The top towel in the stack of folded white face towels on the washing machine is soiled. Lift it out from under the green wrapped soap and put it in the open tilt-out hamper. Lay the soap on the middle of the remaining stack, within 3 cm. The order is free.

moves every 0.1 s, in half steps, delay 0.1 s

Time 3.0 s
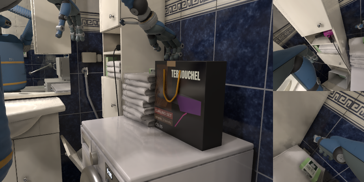C508 R531506522516598514573479565000t606652627i541629668m509635677r477626669e429385435 L412467525500600500470500405153t526517696i537333698m507332700r478331694e296374469

R529568554
R522542527
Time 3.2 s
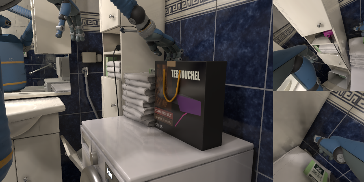C508 R533511526518597514574478563000t606652627i541629668m509635677r477626669e428389439 L412467525500600500470500405153t526517696i537333698m507332700r478331694e296374469

R510518510
L495500497
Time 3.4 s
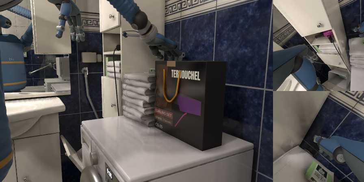C508 R535515529517597515574477563000t606652627i541629668m509635677r477626669e429395443 L413467525500600500470500405153t526517696i537333698m507332700r478331694e296374469

R496500499
hold
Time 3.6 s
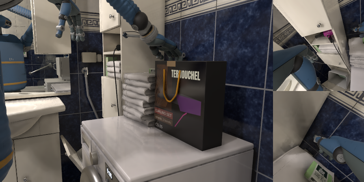C508 R535515529518597516574476563000t606652627i541629668m509635677r477626669e428396444 L412467525500600500470500405153t526517696i537333698m507332700r478331694e296374469

hold
hold
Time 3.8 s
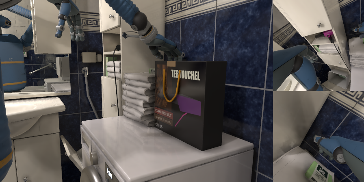C508 R535515529518597516573476563000t606652627i541629668m509635677r477626669e427397444 L412467525500600500470500405153t526517696i537333698m507332700r478331694e296374469

hold
R497500498
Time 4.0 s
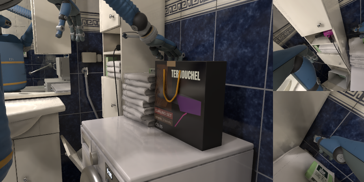C508 R535515529518597516574476563000t606652627i541629668m509635677r477626669e427397444 L412467525500600500470500405153t526517696i537333698m507332700r478331694e296374469

hold
hold
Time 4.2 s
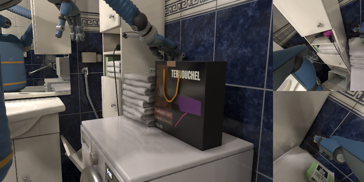C508 R535515529519597516574476563000t606652627i541629668m509635677r477626669e427397444 L412467525500600500470500405153t526517696i537333698m507332700r478331694e296374469

R497524498
R495546497
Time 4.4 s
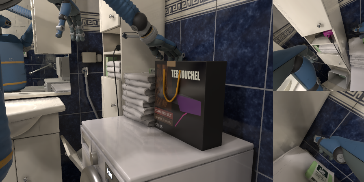C508 R535515529519597516574476563000t606652627i541629668m509635677r477626669e427398445 L412467525500600500470500405153t526517696i537333698m507332700r478331694e296374469

R493566495
R492568494500502500500e489562534
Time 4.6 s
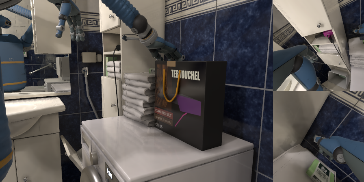C508 R535519529518597516574476563000t606652627i541629668m509635677r477626669e426400446 L412467525500600500470500405153t526517696i537333698m507332700r478331694e296374469

R477550484e479540520
R458528473e462516506
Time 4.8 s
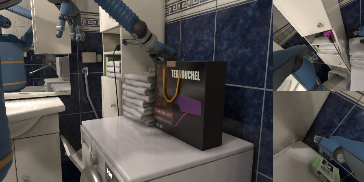C508 R534526528518597516574476563000t606652627i541629668m509635677r477626669e424406450 L412467525500600500470500405153t526517696i537333698m507332700r478331694e296374469

R444508464e458492493
R435502460e469470481
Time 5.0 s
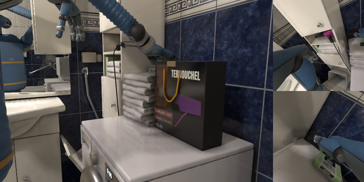C508 R531527526518597516574476563000t606652627i541630668m509635677r477626669e422407450 L412467525500600500470500405153t526517696i537333698m507332700r478331694e296374469

R436502459e486454474
R441496462e504442466
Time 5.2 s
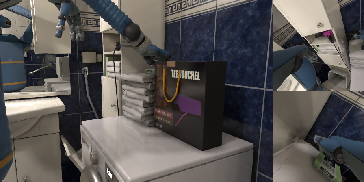C508 R526527523519597517574475562000t606652627i541630668m509635677r477626669e416406449 L412467525500600500470500405153t526517696i537333698m507332700r478331694e296374469

R459462475e522420454
R477420487
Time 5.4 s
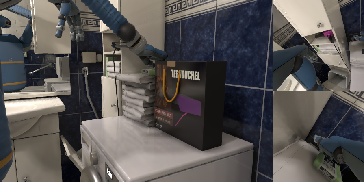C508 R521526520520597517574474562000t606652627i541630668m509635677r477626669e413401445 L412467525500600500470500405153t526517696i537333698m507332700r478331694e296374469

R487392494495502507500
R487386494492508512500
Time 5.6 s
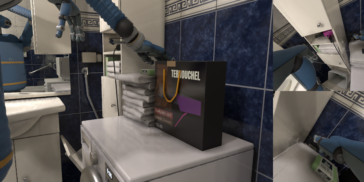C508 R520517519520597516574474562000t606652627i541629668m509635677r477626669e415393440 L412467525500600500470500405153t526517696i537333698m507332700r478331694e296374469

R481402489488516518500
R473418486485524526500
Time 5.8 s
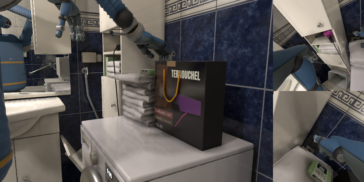C508 R519509518517598513578479559000t606652627i541629668m509635677r477626669e419384434 L412467525500600500470500405153t526517696i537333698m507332700r478331694e296374469

R466430482481530531500
R463438480481530531500
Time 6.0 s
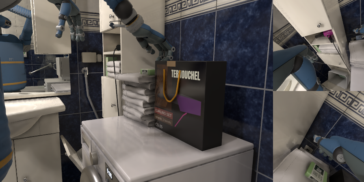C508 R517505517512599508582485555000t606652627i541629668m509635677r477626669e421380431 L412467525500600500470500405153t526517696i537333698m507332700r478331694e296374469

R471454483486522524500
hold
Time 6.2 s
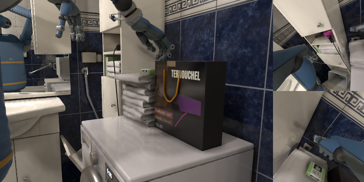C508 R514500515503600501588497546000t606652627i541629668m509635677r477626669e428373424 L412467525500600500470500405153t526517696i537333698m507332700r478331694e296374469

hold
hold
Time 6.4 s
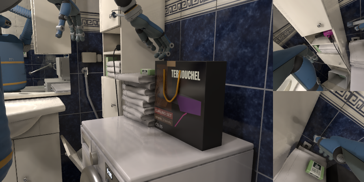C508 R513499514501600500589499545000t606652627i541629668m509635677r477626669e430373423 L412467525500600500470500405153t526517696i537333698m507332700r478331694e296374469

hold
hold
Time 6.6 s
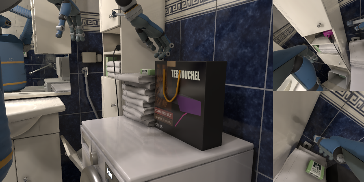C508 R513498514500600500589500545000t606652627i541629668m509635677r477626669e431372422 L412467525500600500470500405153t526517696i537333698m507332700r478331694e296374469

hold
R496498499
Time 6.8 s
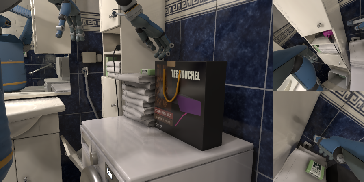C508 R513498514500600500589500545000t606652627i541629668m509635677r477626669e431372422 L412467525500600500470500405153t526517696i537333698m507332700r478331694e296374469

R494496498
hold
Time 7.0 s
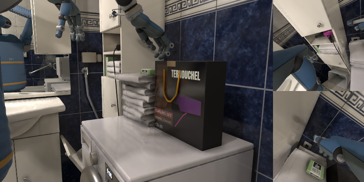C508 R513498514500600500589500545000t606652627i541629668m509635677r477626669e431372422 L412467525500600500470500405153t526517696i537333698m507332700r478331694e296374469

hold
hold
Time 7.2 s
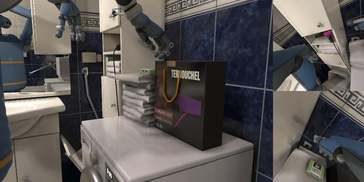C508 R513498514500600500589500545000t606652627i541629668m509635677r477626669e431372422 L412467525500600500470500405153t526517696i537333698m507332700r478331694e296374469

hold
hold
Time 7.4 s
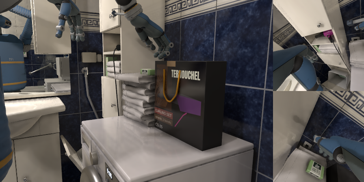C508 R512498514500600500589500545000t606652627i541629668m509635677r477626669e431372422 L412467525500600500470500405153t526517696i537333698m507332700r478331694e296374469

Rt512486508i499504510m500501502
Rt518443538i498518525m500507509r500506507
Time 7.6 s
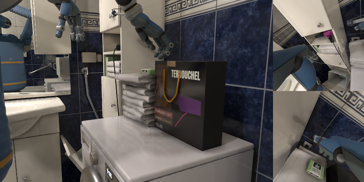C508 R513498514500600500589500545000t607652627i541630668m509636677r477626669e431372422 L412467525500600500470500405153t526517696i537333698m507332700r478331694e296374469

Rt492396562i497529528m499515514r500519517
Rt432367559i497532515m499525517r501532521
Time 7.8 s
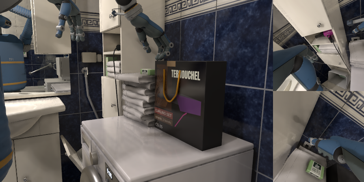C508 R512498514500600500589500545003t623614654i540645689m509641684r477631675e431372422 L412467525500600500470500405153t526517696i537333698m507332700r478331694e296374469

Rt415398532i498516504m499523512r501530514
Rt437440505i499502501r501515506
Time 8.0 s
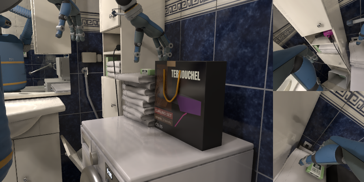C508 R512498514500600500589500546114t577524700i538668698m508660696r477656691e431372422 L412467525500600500470500405153t526517696i537333698m507332700r478331694e296374469

Rt470473495i499498501r501505501
Rt486488496r500504500
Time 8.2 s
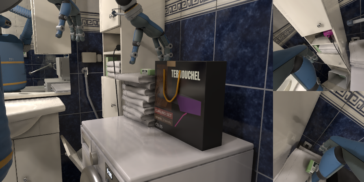C508 R512498514500600500589500546151t537491699i537667699m507668699r478664693e431372422 L412467525500600500470500405153t526517696i537333698m507332700r478331694e296374469

Rt492495498r500504500
Ri500501500
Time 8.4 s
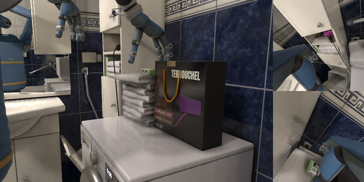C508 R513498514500600500589500545154t529484697i537667699m507668699r478667693e431372422 L412467525500600500470500405153t526517696i537333698m507332700r478331694e296374469

hold
hold
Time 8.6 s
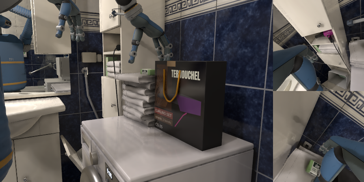C508 R513498514500600500589500545154t527483696i537667698m507668699r478669693e431372422 L412467525500600500470500405153t526517696i537333698m507332700r478331694e296374469

hold
hold
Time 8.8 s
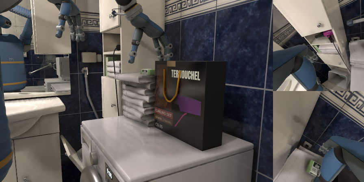C508 R513498514500600500589500545154t527483696i537665699m507668699r478669693e431372422 L412467525500600500470500405153t526517696i537333698m507332700r478331694e296374469

hold
hold
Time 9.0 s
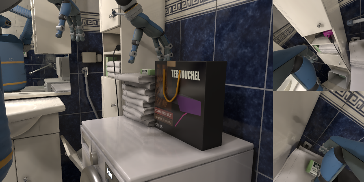C508 R513498514500600500589500545154t527483696i537665699m507668699r478669693e431372422 L412467525500600500470500405153t526517696i537333698m507332700r478331694e296374469

hold
hold
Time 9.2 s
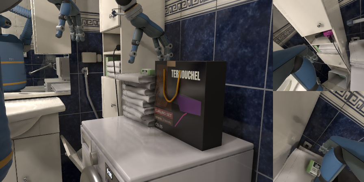C508 R512498514500600500589500545154t527483696i537665699m507668699r478669693e431372422 L412467525500600500470500405153t526517696i537333698m507332700r478331694e296374469

hold
hold
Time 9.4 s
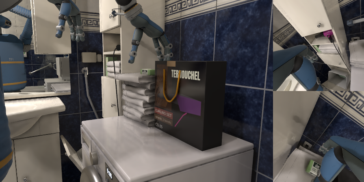C508 R512498514500600500589500545154t527483696i537665699m507668699r478669693e431372422 L412467525500600500470500405153t526517696i537333698m507332700r478331694e296374469

hold
hold
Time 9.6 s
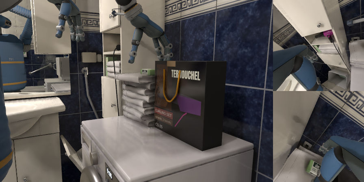C508 R512498514500600500589500545154t527483696i537665699m507668699r478669693e431372422 L412467525500600500470500405153t526517696i537333698m507332700r478331694e296374469

hold
hold
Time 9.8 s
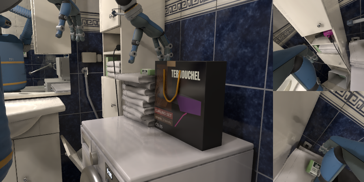C508 R512498514500600500589500545154t527483696i537665699m507668699r478669693e431372422 L412467525500600500470500405153t526517696i537333698m507332700r478331694e296374469

hold
hold
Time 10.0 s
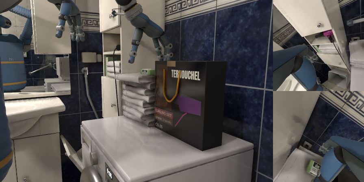C508 R512498514500600500589500545154t527483696i537665699m507668699r478669693e431372422 L412467525500600500470500405153t526517696i537333698m507332700r478331694e296374469

hold
hold
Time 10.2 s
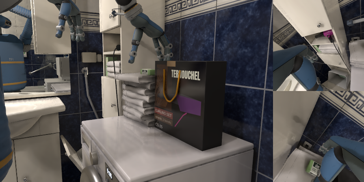C508 R512498514500600500589500545154t527483696i537665699m507668699r478669693e431372422 L412467525500600500470500405153t526517696i537333698m507332700r478331694e296374469

hold
hold
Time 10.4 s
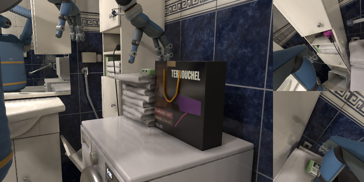C508 R512498514500600500589500545154t527483696i537665699m507668699r478669693e431372422 L412467525500600500470500405153t526517696i537333698m507332700r478331694e296374469

hold
hold
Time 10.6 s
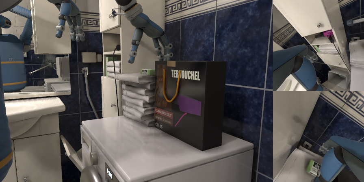C508 R512498514500600500589500545154t527483696i537665699m507668699r478669693e431372422 L412467525500600500470500405153t526517696i537333698m507332700r478331694e296374469

hold
hold
